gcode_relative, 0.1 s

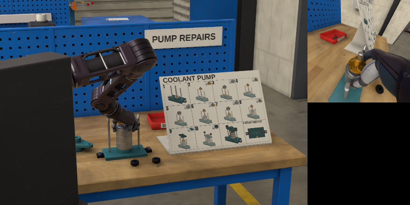R 217 -595 103, 40 -23 -89, -51 -86 -1, 56, tips 12 4 104, 20 73 105, 5 73 106, -8 35 47, -18 35 43. Base. Camera -1015 493 712, 67 -68 -30, -71 -70 0

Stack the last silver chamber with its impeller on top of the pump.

G91 G1 X0.0 Y0.0 Z0.0 A0.0 B0.0 C0.0 S64.6
M100 (thumb) -0.2 -3.2 0.0
M100 (index) 0.1 2.6 0.0
M100 (middle) 0.8 2.6 0.0
